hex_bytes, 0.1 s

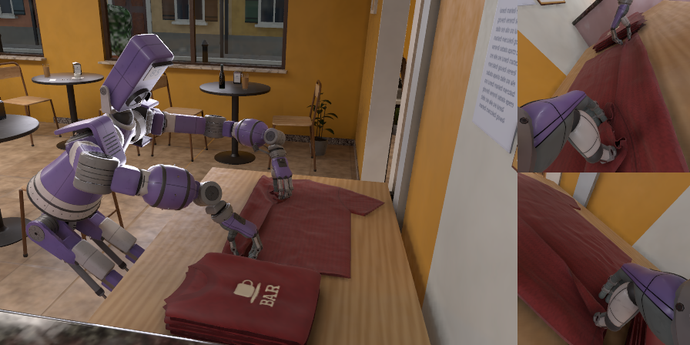R -27 677 1076, 0 100 0, 100 0 -1, 27, tips 15 26 124, 21 68 126, 4 68 125, -13 68 122. L 96 676 1511, 0 100 0, -33 0 95, 46, tips 15 -16 124, 21 -77 126, 4 -78 126, -12 -77 122. Base. Camera 698, 1 36 93, 100 -3 0

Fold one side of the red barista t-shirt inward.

7F583C804800800800B96800800800800800800800800800800800800800800800800800800880800800800800800800800800800800800800800800800
